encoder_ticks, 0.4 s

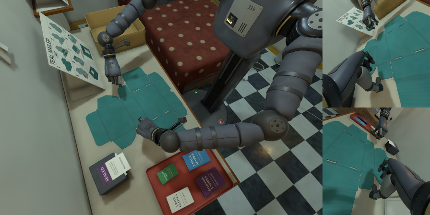R joints 65 39 -79 58 122 -55 -75, 626 -204 864, 3 15 -99, 27 95 16, 29, tips 16 16 107, 16 78 108, 6 43 74, -10 40 66, -21 39 60. L joints 62 31 -75 61 110 -51 -64, 626 115 855, 3 -15 -99, -27 95 -15, 30, tips 16 -16 107, 16 -78 108, 6 -43 74, -10 -40 66, -21 -39 60. Torso joints 735. Camera 714 338 1513, -27 -39 -88, -85 52 3
2786,2488,1147,2705,3439,1418,1190,29,16,16,107,16,78,108,6,43,74,-10,40,66,-21,39,60,2751,2397,1197,2737,3304,1468,1317,30,16,-16,107,16,-78,108,6,-43,74,-10,-40,66,-21,-39,60,735

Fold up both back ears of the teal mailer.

2745,2430,1172,2592,3450,1394,1089,28,16,17,106,16,77,107,6,43,75,-10,40,67,-21,39,60,2727,2362,1196,2658,3340,1466,1224,25,16,-17,106,16,-76,107,6,-43,74,-10,-40,66,-21,-39,60,735
